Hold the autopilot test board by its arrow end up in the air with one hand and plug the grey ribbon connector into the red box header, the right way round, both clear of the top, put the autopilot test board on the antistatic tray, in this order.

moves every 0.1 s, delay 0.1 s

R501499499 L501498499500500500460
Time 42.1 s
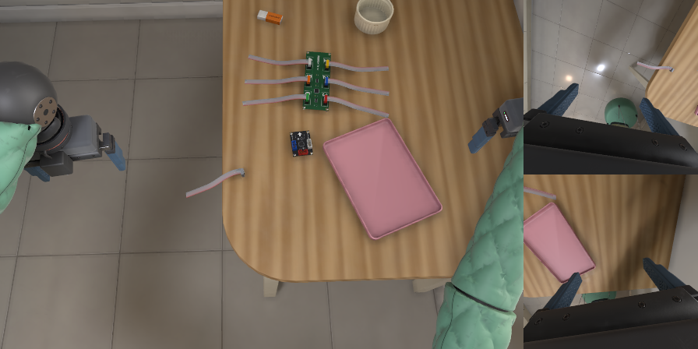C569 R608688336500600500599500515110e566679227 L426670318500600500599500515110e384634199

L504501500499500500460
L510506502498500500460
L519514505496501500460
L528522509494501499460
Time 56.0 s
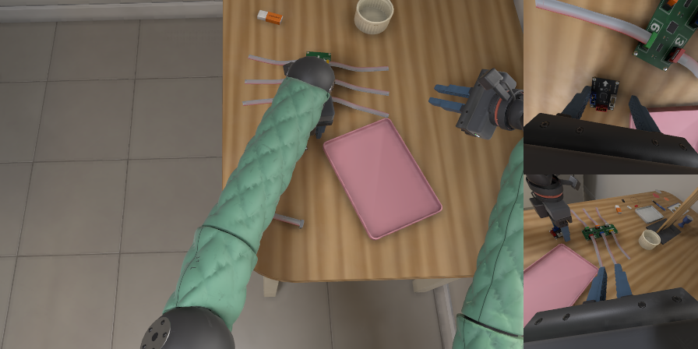C569 R582692365445561557541460582016e576689216 L520730362499600499599501510068e475648245

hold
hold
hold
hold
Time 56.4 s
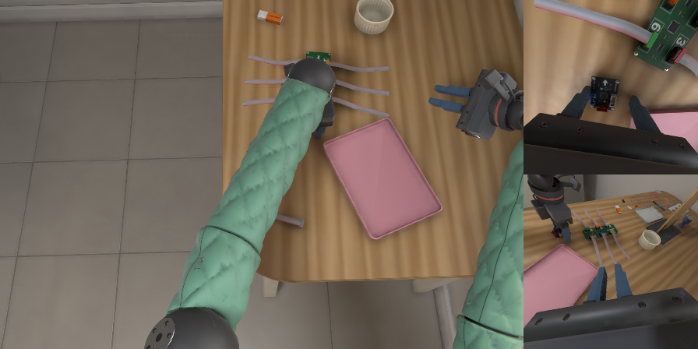C569 R582692365445561557541460582016e576689216 L520730362498600500599502510068e476648245

L499498498
L499493498
L497487500500498498500
L494484503500495499500e508484510
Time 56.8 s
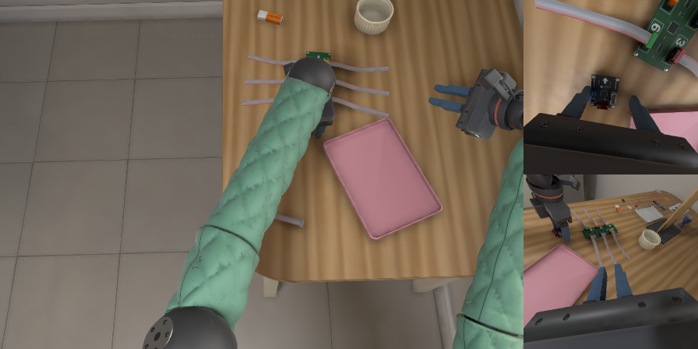C569 R582693366445561557541460582016e576689216 L519729362499600499599501511068e475648245

L491490505500493500500
L490498505500493500500
L493507502500495499500
L496510500
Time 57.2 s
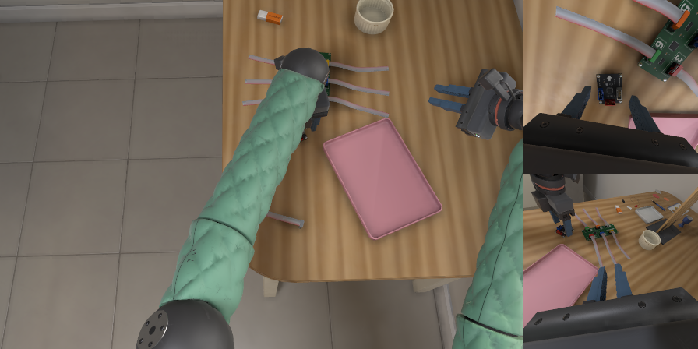C569 R582692365445561557541460582016e576689216 L516728365500600499598501520068e475645247

L499508498
L499504498
hold
hold
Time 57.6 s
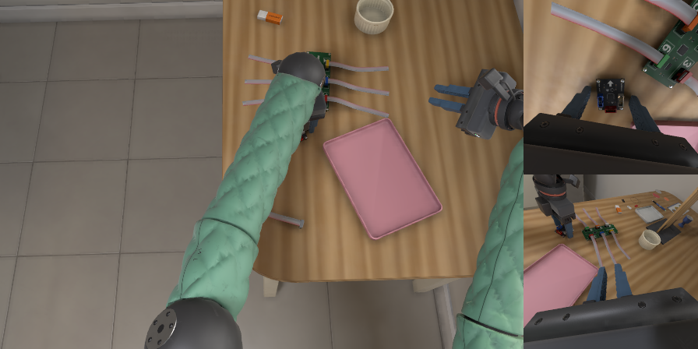C569 R582693365445561557541460582016e576689216 L516731365500600499598500520068e477645247

hold
hold
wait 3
L498497497
hold
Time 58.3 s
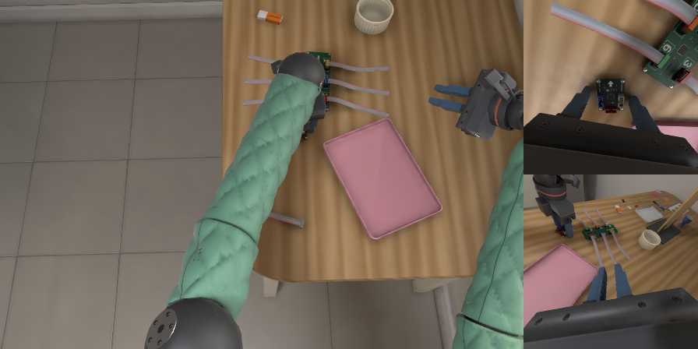C569 R582693365445561557541460582016e576689216 L516731365500600499598500520068e477646247

hold
hold
L499493498
L499488499500499500500
L499485500501497500500
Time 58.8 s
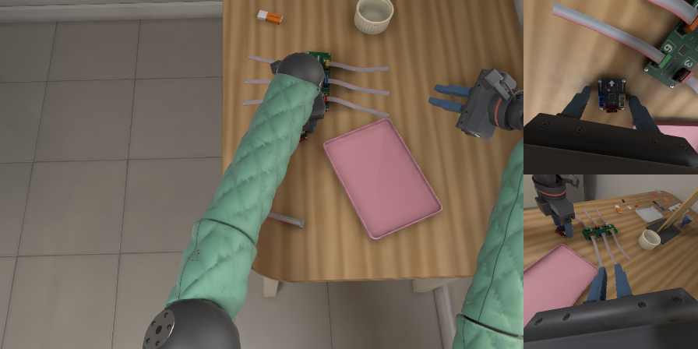C569 R582693365445561557541460582016e576689216 L515730365500600499598500520068e476645247

L499485501501494500500
L497489503500490500500
L497495505500487500500
L497502504500487500500
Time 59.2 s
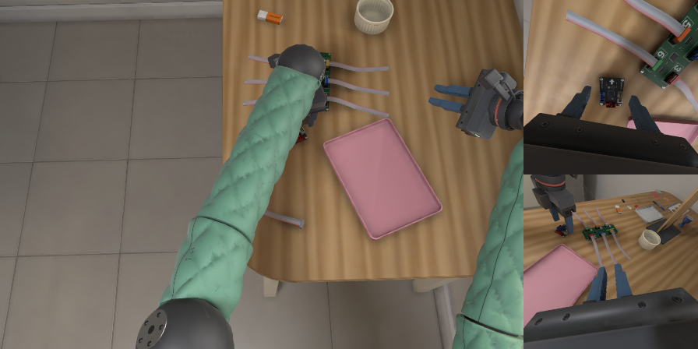C569 R582692365445561557541460582016e576689216 L515726366500600499595501531068e477644248

L497505503500490500500
L497507501501493500500
L499508498
L498507496
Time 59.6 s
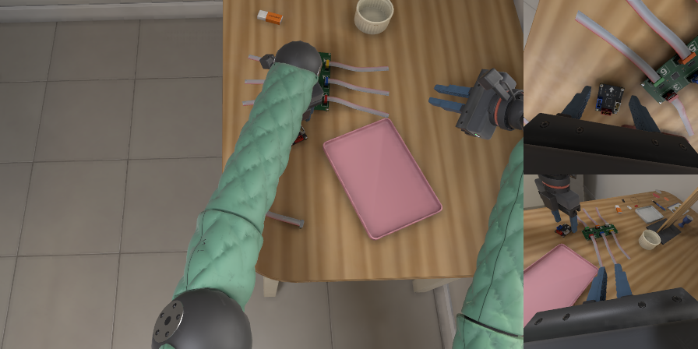C569 R582693365445561557541460582016e576689216 L514729369500600500590501543068e481642249

L498502497
L499499496
L499498496
hold
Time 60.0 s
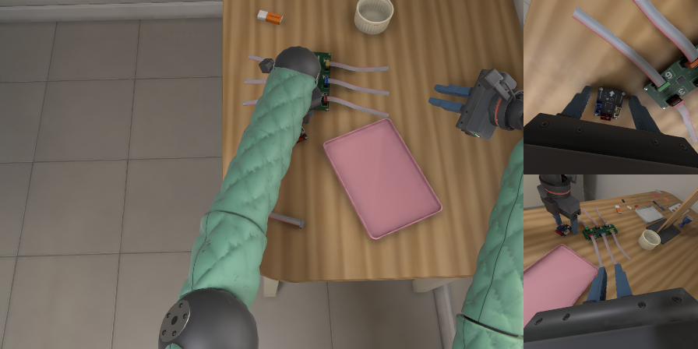C569 R582693365445561557541460582016e576689216 L514731368499600500590500543068e482642249

hold
L499496496500500499500
L499496497500500499460
L499497497500500499460
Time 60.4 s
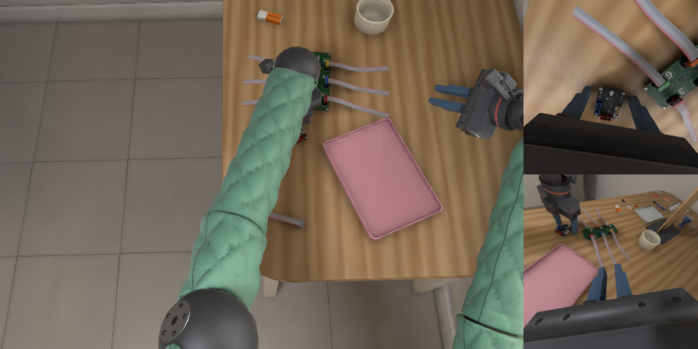C569 R582693365445561557541460582016e576689216 L514731369500600500590500543068e482642249

L500497496500500500460
L499497496500500500460
L499496496500500500460
L499496496500500500490
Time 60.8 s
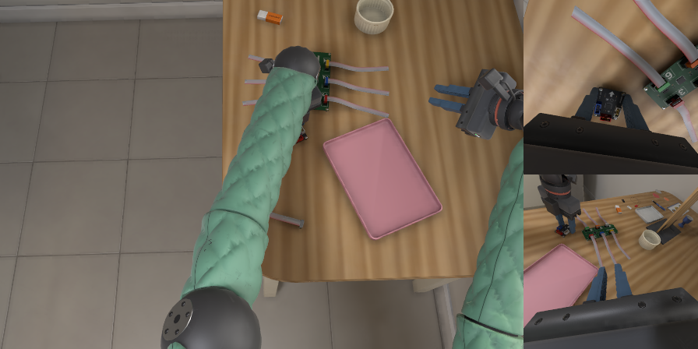C569 R582693365445561557541460582016e576689216 L514731369500600499590500543043e483641249

L499496495500500500490
R497497498502498500500 L499490496501500500490
R494497498504496500500 L499483496
R490496497508492501500 L500475496500501499500
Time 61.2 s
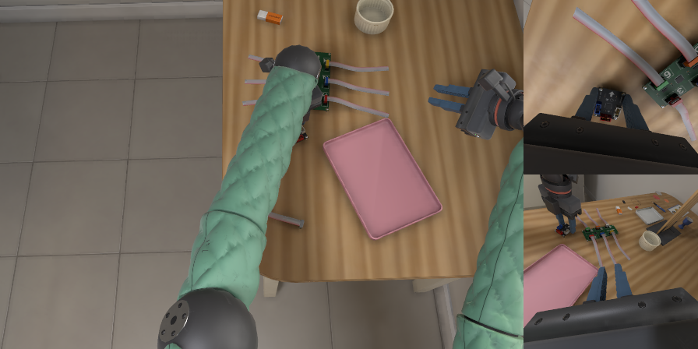C569 R581692365444560557538458582016e577690215 L514729368499600500590500543043e480643248

R486495495510489502500 L502470496500504498500
R485495493511487503500 L505473494500509498500
R484494492512486503500e506500503 L507479490500514498500e499493504
R485494491513486503500e506499503 L510486488499517498500
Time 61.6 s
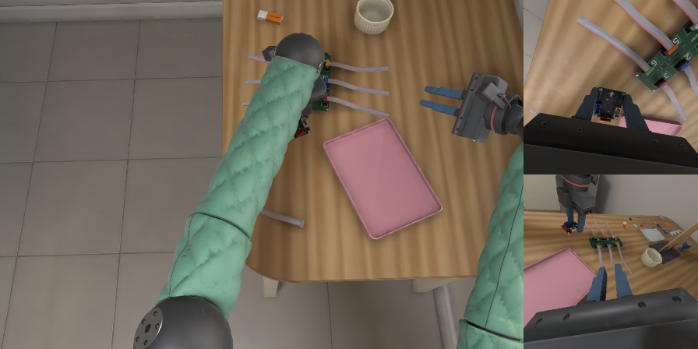C569 R576691363432549554526446580016e579691214 L516719366502600500595498532043e473644247

R485495489513486502500e507500503 L510488487500518497500
R486496487513486502500e508501503 L511490486500519496500
R486495486512486503500 L511491486499519497500
R487495485512485503500 L511490486499520497500
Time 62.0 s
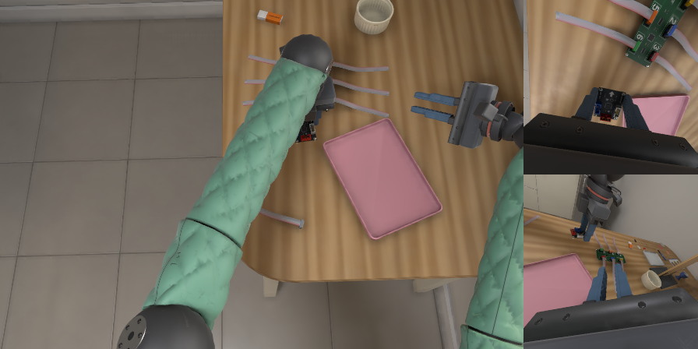C569 R570689359420537547512433573016e581693212 L521715362506600499600495505043e468647245

R488496484513486503500 L511489486500520497500
R489497482513486503500 L511489486500519497500
R489498481512486503500 L511489486500519497500
R491498480512485502500 L511490486499519497500
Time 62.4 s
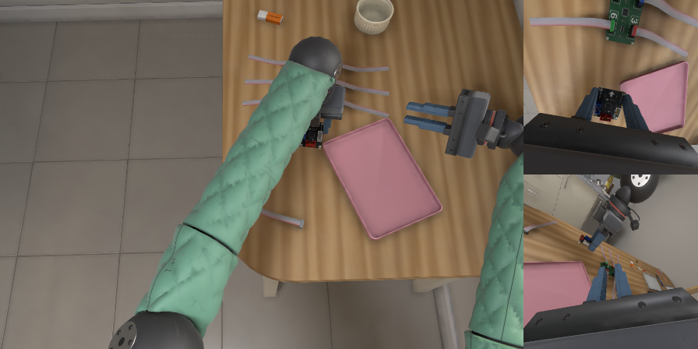C569 R565689352410526536501421561016e584694210 L526711356509600497597491477043e465648243

R492499479512486502500e507498505 L510491486499519497500
R493500478513486502500 L511490486499519497500
R493501477513486503500 L510490486500519497500
R495502476512486503500 L511489486500519497500
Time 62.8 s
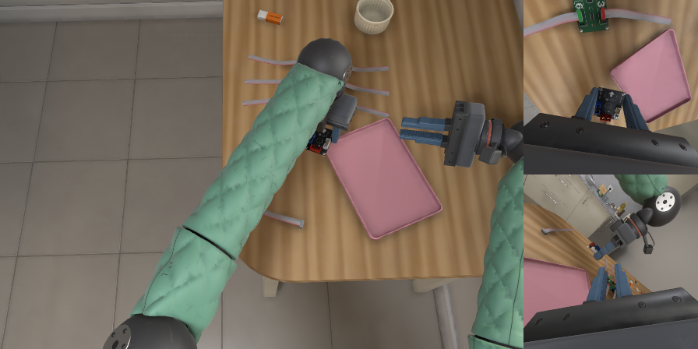C569 R562689343404518521493411545016e587695208 L531708351511599493586487451043e463648243

R496502476512486503500 L511489486500519497500
R498502477512486502500e519501504 L511490486499519497500e505493506
R499503478511487502500e528502503 L510490486499519497500e505492506
R500503482508490501500e528501503 L510489487500519497500
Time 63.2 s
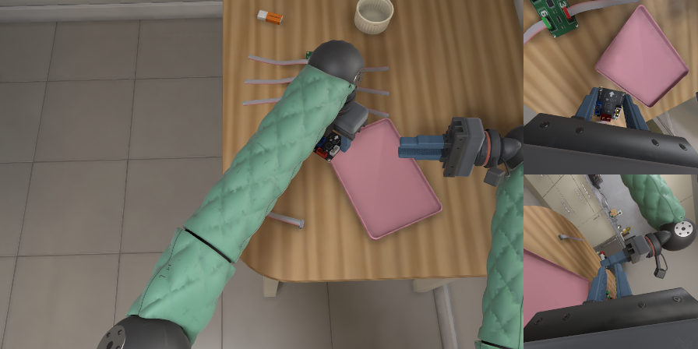C569 R561691334401513505489404527016e594697207 L535705346513599489569483430043e461648243

R500502487505494501500e521499504 L510489486500519497500
R499500493503497501500e511498507 L510490486500519497500
L510490486499520497500
L510490486499519497500
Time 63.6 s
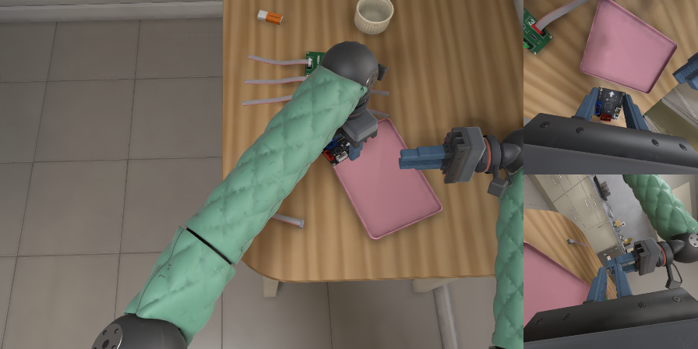C569 R561692331401512499488403522016e599698205 L540701340513598485546481413043e460647243

L511489486500519497500
L510490486500519497500
L510489485499520497500
L509490486499519497500
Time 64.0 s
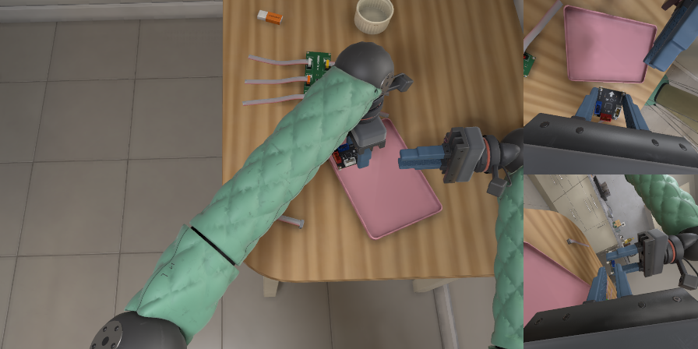C569 R561692331401512500489403522016e599698205 L544697335513597481519479404043e460646244

L509491487500517497500
R499498499 L507493490500513498500
L504494493500509499500
hold
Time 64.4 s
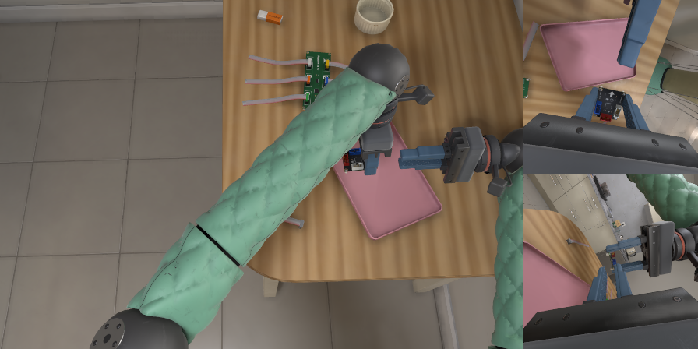C569 R561692331401512500489403522016e599698206 L548695331511597478499478402043e461645245

L500497498500501499500
hold
hold
R495498499e504496508 L499499498
